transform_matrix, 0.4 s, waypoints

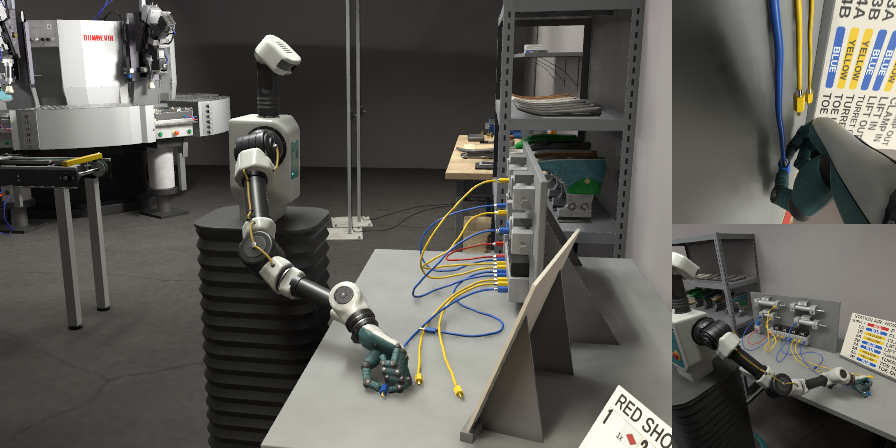R 448 -734 3, -2 -79 -62, 100 1 -6, 5, tips 17 32 106, 18 61 108, 7 44 74, -10 40 66, -21 39 59. Base. Camera 634 -2028 651, -21 95 -22, 98 21 -1
matrix: -0.052 0.998 -0.022 0.448 0.616 0.015 -0.788 -0.734 -0.786 -0.055 -0.616 0.003; gripper: 0.005; thumb: 0.017 0.032 0.106; index: 0.018 0.061 0.108; middle: 0.007 0.044 0.074; ring: -0.010 0.040 0.066; little: -0.021 0.039 0.059
base: 0.000 0.000 0.000

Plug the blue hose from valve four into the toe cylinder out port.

matrix: -0.055 0.998 -0.026 0.446 0.617 0.013 -0.787 -0.735 -0.785 -0.060 -0.617 0.001; gripper: 0.000; thumb: 0.020 0.052 0.095; index: 0.022 0.042 0.096; middle: 0.007 0.044 0.069; ring: -0.010 0.040 0.062; little: -0.020 0.040 0.055
